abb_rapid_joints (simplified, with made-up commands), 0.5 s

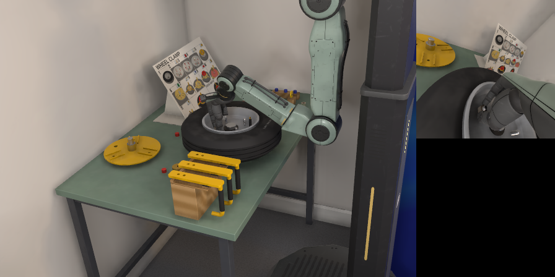R joints -4 -8 128 -26 -92 39, 481 -52 849, 0 0 -100, 73 -68 0, 5, tips 20 40 149, 21 74 150, 8 54 84, -14 51 74. Torso joints 635. Base. Camera -289 1327 1647, 45 -76 -47, -88 -47 -8
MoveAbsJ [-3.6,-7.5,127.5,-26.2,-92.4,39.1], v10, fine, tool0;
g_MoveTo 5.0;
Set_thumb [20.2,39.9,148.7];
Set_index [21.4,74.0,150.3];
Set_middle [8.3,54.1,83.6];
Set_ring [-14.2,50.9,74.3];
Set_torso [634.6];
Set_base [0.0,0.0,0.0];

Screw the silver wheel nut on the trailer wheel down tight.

MoveAbsJ [-3.6,-7.5,127.5,-26.2,-92.5,39.1], v10, fine, tool0;
g_MoveTo 2.9;
Set_thumb [4.2,42.5,148.8];
Set_index [35.1,71.8,150.1];
Set_middle [8.3,54.0,83.7];
Set_ring [-14.1,50.9,73.5];
